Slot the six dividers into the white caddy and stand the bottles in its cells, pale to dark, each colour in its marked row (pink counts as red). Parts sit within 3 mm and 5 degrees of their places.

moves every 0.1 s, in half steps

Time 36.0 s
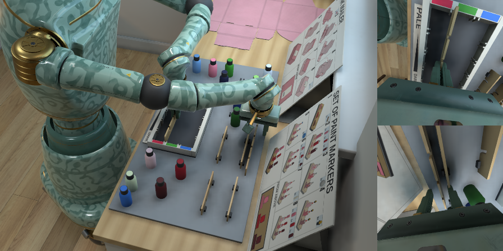C547 R553740460506598519404500529036e479676437 L490736472500600501596500472003e509680542

L499506503499498498500
hold
L498500501
hold
L500500500
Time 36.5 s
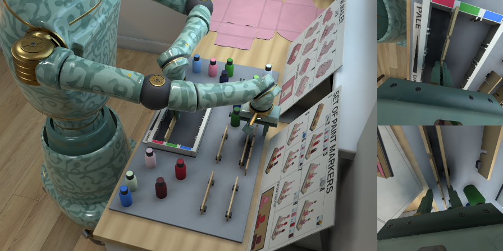C547 R553740460506598519404500529036e479676437 L490737473501600501596499472003e508681542

hold
hold
R498496501
hold
hold
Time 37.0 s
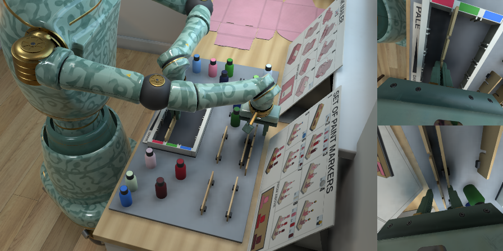C547 R553740460506598519404500529036e479676437 L490737473501600501596499473003e508681542

hold
L498508501
L498516501
L498514501
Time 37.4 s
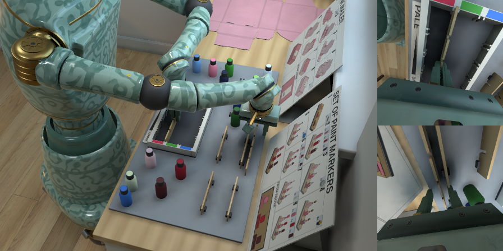C547 R553740460506598519404500529036e479676437 L490739473501600501596500473003e508682542

L500508500
hold
hold
hold
R498500501500500500464 L498502501500500500533
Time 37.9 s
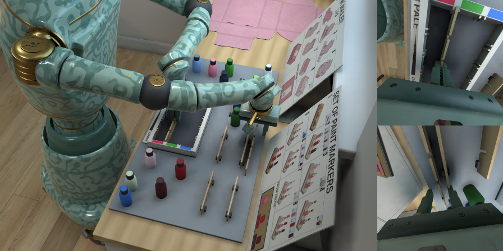C547 R553740460506598519404500529036e479676437 L490739473501600500596500473003e508683542

hold
R500498500
hold
L500486500
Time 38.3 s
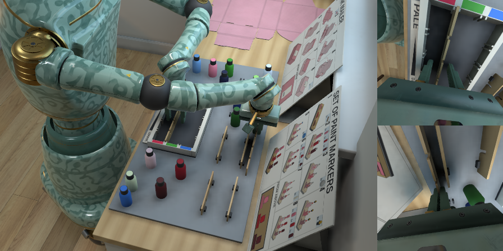C547 R553740460506598519404500529003e479676437 L490740473500600500596500473036e508683543

L501464502
L507442508
L520426516498500501500
R498486501 L537426527496500501500
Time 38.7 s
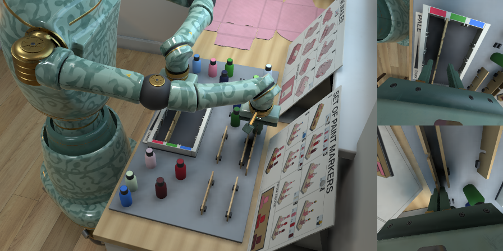C547 R553740460506598519404500529003e479676437 L493726475500600499596499473036e511674545

R498462501 L554442540494500502500
R489438506 L566460549494500502500e516494569
R473420514 L573478553492500503500
R453422523500498500500e483452434 L573490553492500503500
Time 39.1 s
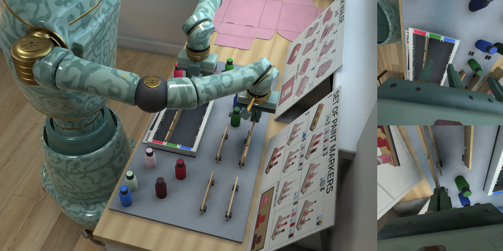C547 R549726462507598519404501529003e478670429 L509719486498600493596500473036e514672559

R432438534 L576496554494500500500
R415460540 L575498556494500500500
R405478544 L577500556492500503500
R404492546 L576500554492500503500
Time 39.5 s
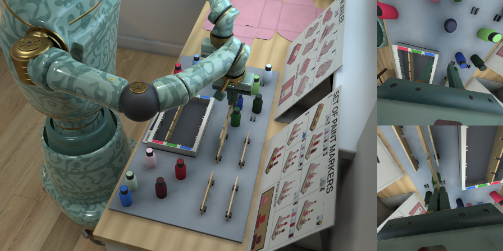C547 R530718471507598519404501528003e472663415 L526718498496599488596500472036e514675574

R406498546 L577498556492500501500
R406504546 L569498552494500500500
R406510546 L558498543494500500500
R417520542 L545498533
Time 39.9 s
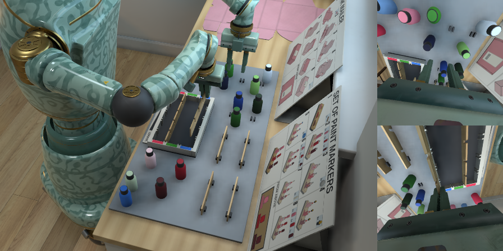C547 R510720481506598519404501528003e469661409 L540718509495598482596500472036e513677583

R435534531 L534500524498498501500
R459540521 L522500515498498501500
R482536508 L514498510
R492528503 L506498506
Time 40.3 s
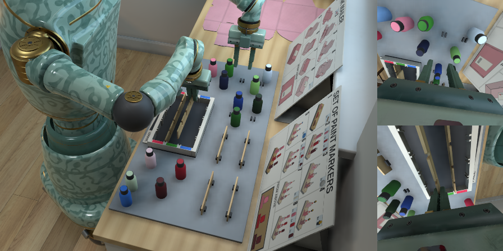C547 R503728484505598519404500528003e469665409 L545718512494598481596500473036e512677584

R498518501
R500510500 L500500500
R500504500
hold
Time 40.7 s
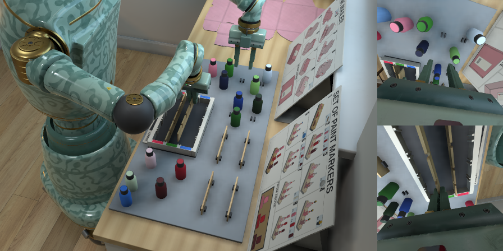C547 R503730484505598519404500528003e469667409 L545718512495598481596500473036e512677584

hold
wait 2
R501500497496498501500
R502502493494498502500
R501506496
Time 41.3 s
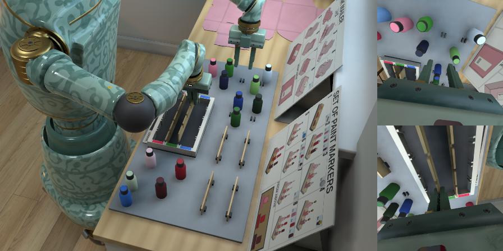C547 R503731483504598517404499527003e469666410 L545718512495598481596500473036e512677584

R499512498
R500512500497500499500
R500508500
hold
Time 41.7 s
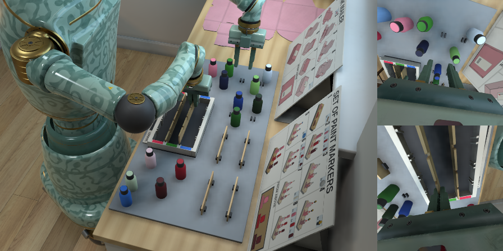C547 R504733483505599516404500527003e470667410 L545718512495598481596500473036e512677584

R502504499 L500498500
R504504499500502500500
hold
R501500502502500499500
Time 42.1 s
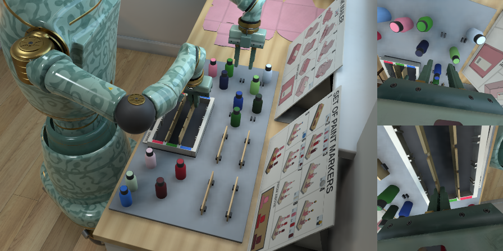C547 R504734483505599517404500527003e469668410 L545718512495598481596500473036e512677584

R499502504504500499500
R498502505
hold
R497500503502502499500
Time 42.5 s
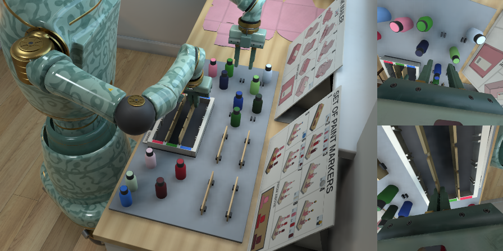C547 R504734484505598518404500528003e469669410 L545718512495598481596500473036e512677584

hold
R498506501
R498510501502500499500
R497510499502498499500
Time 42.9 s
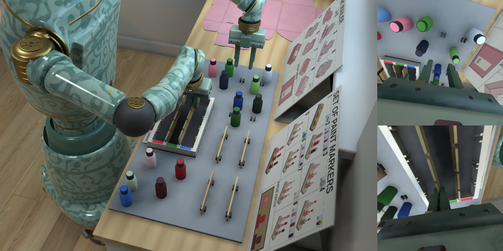C547 R504736484506598519404500528003e469670410 L545718512495598481596500473036e512677584

R497506499
hold
hold
hold
R500508500
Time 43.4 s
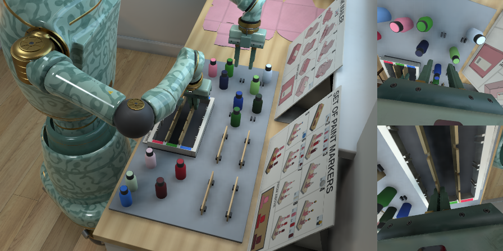C547 R504736483506598519404500527003e469671409 L545718512495598481596500473036e512677584

R500518500
R498514501
R498506501
R500502500
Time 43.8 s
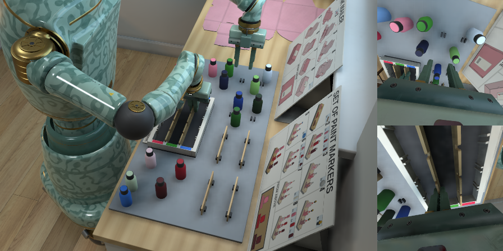C547 R504739483506598519404500527003e468673410 L545718512495598481596500473036e512677584

hold
hold
R498502501500500500533
hold
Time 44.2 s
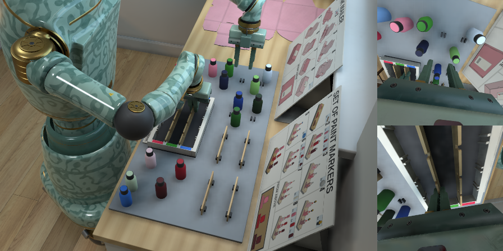C547 R504739483505598519404500527009e468673409 L545718512495598481596500473036e512677584

hold
R500498500
R499484498500502500500 L498498501
R499462498
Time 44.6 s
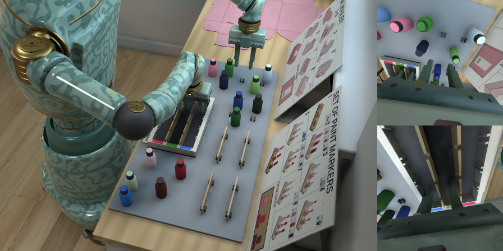C547 R504738483505598519404500528036e468672409 L545718512495598481596500473036e512677584

R502442487498514501500
R504430469496534501500
R506436456496548501500
R506454449499554503500
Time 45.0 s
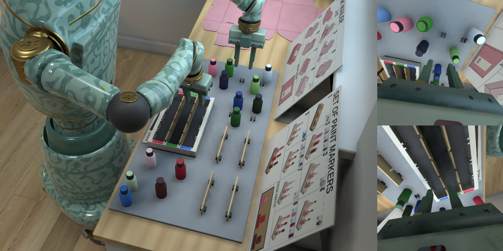C547 R505725477509598516413500549036e466661405 L545718512495598481596500473036e512677584

R505472447499556503500
R507482447497558503500
R507490449497558503500
R506494449497558503500e481470483
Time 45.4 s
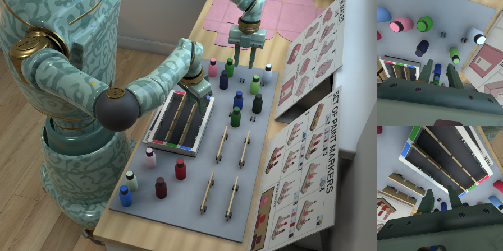C547 R506720465513599509442500582036e462654400 L545718512495598481596500473036e512677584

R503496448497558503500
R505498447499556504500
R505500447499556504500
R505500447499558503500
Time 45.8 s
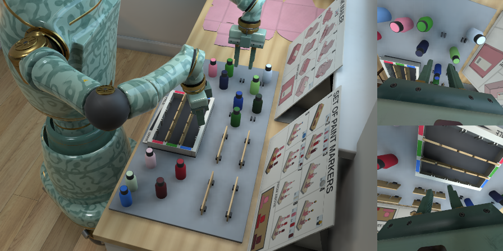C547 R508720454512599503483499599036e458650397 L545718512495598481596500473036e512677584

R503498448499558504500
R503498448499558504500
R505498447499558504500
R503500448501556504500
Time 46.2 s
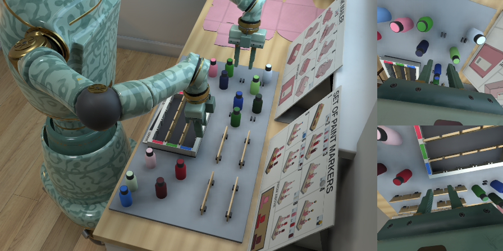C547 R509720442509600498528500596036e454647394 L545718512495598481596500473036e512677584

R503500448501556502500
R504498450501556502500
R504498450501558504500
R502500451503558503500
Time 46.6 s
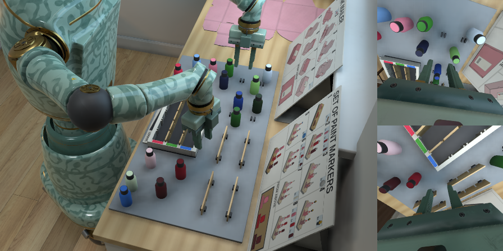C547 R510720431505600496567500574036e451645392 L545718512495598481596500473036e512677584

R504500450503556503500
R504498450503556501500
R504498450503556501500
R504498450503556501500
